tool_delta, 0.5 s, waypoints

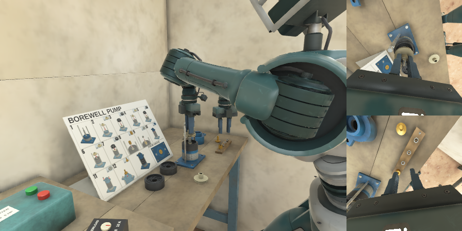R 245 310 1007, 0 100 2, 97 -1 23, 31. L 64 265 884, 0 100 1, 39 1 -92, 17. Base. Camera 410, -1 22 98, 100 3 0

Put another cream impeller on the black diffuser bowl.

R500500500 L499500536500500500483 B500500500
